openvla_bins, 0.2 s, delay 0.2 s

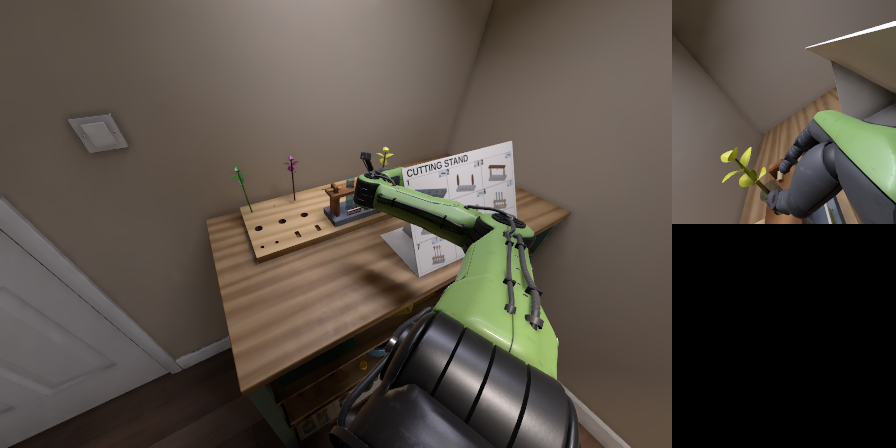R 162 -168 781, -10 -34 94, 99 -9 8, 12, tips 15 27 125, 15 66 126, 7 44 74, -10 40 66. Base. Head -49 40. Camera 553, 0 -76 -64

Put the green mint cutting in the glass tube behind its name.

94 127 113 122 113 114 37 128 128 128 128 128 128 128 128 128 128 128 128 128 128 128 128 128
